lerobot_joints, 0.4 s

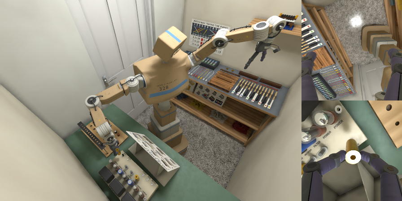R joints 79 90 -89 98 -79 -2 -60, 248 -569 188, 0 0 -100, -93 37 0, 19, tips 0 -16 144, 0 20 146. L joints 148 2 146 44 -44 113 -162, 388 436 647, 0 0 -100, 0 -100 0, 126, tips 0 75 146, 0 -74 147. Torso joints 625. Base. Camera 798 -489 1227, -61 27 -74, 47 88 -7
{"right_j1.pos": 78.7, "right_j2.pos": 89.8, "right_j3.pos": -89.1, "right_j4.pos": 98.5, "right_j5.pos": -79.5, "right_j6.pos": -1.6, "right_j7.pos": -59.9, "right_grip.pos": 15, "right_thumb_x.pos": 0.0, "right_thumb_y.pos": -16.1, "right_thumb_z.pos": 144.3, "right_index_x.pos": 0.0, "right_index_y.pos": 19.6, "right_index_z.pos": 145.8, "left_j1.pos": 148.2, "left_j2.pos": 1.9, "left_j3.pos": 146.3, "left_j4.pos": 44.3, "left_j5.pos": -43.8, "left_j6.pos": 113.1, "left_j7.pos": -161.6, "left_grip.pos": 100, "left_thumb_x.pos": 0.0, "left_thumb_y.pos": 74.6, "left_thumb_z.pos": 146.0, "left_index_x.pos": 0.0, "left_index_y.pos": -74.1, "left_index_z.pos": 146.5, "t1.pos": 624.7, "forward.pos": 0.0, "left.pos": 0.0, "turn_left.pos": 0.0}

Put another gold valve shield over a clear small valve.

{"right_j1.pos": 90.9, "right_j2.pos": 70.2, "right_j3.pos": -99.9, "right_j4.pos": 78.1, "right_j5.pos": -80.6, "right_j6.pos": 2.3, "right_j7.pos": -65.9, "right_grip.pos": 3, "right_thumb_x.pos": 0.0, "right_thumb_y.pos": 18.2, "right_thumb_z.pos": 122.5, "right_index_x.pos": 0.0, "right_index_y.pos": -32.3, "right_index_z.pos": 106.8, "left_j1.pos": 148.4, "left_j2.pos": 1.8, "left_j3.pos": 146.6, "left_j4.pos": 45.0, "left_j5.pos": -44.3, "left_j6.pos": 112.7, "left_j7.pos": -162.0, "left_grip.pos": 100, "left_thumb_x.pos": 0.0, "left_thumb_y.pos": 74.6, "left_thumb_z.pos": 146.0, "left_index_x.pos": 0.0, "left_index_y.pos": -74.1, "left_index_z.pos": 146.5, "t1.pos": 626.2, "forward.pos": 0.1, "left.pos": 0.0, "turn_left.pos": 0.0}
